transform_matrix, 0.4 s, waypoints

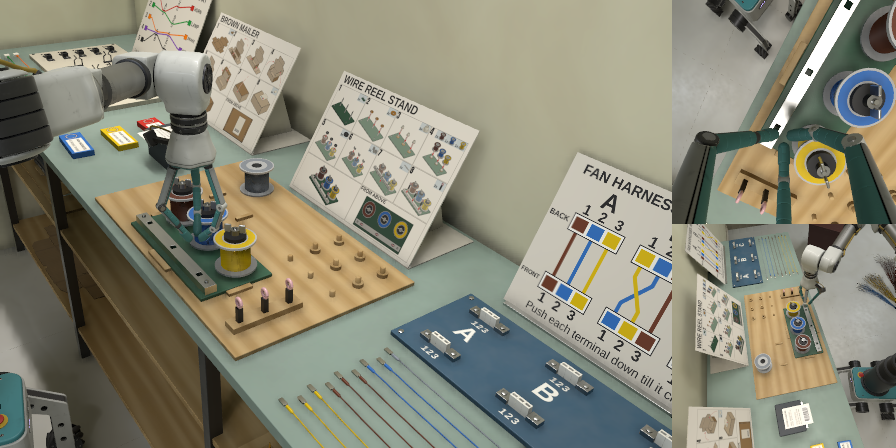R 513 -272 108, 0 -1 -100, 98 21 0, 10, tips 0 -14 197, 9 5 197, -9 5 197. Base. Camera 295 -1312 747, 37 78 -50, 91 -40 5
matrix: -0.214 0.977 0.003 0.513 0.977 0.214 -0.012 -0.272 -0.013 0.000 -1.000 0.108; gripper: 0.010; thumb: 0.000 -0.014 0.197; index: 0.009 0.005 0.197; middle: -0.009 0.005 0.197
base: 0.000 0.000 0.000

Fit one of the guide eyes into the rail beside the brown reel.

matrix: -0.222 0.975 0.001 0.544 0.975 0.222 -0.005 -0.429 -0.005 0.000 -1.000 0.103; gripper: 0.024; thumb: 0.000 -0.019 0.200; index: 0.016 0.009 0.200; middle: -0.016 0.010 0.200
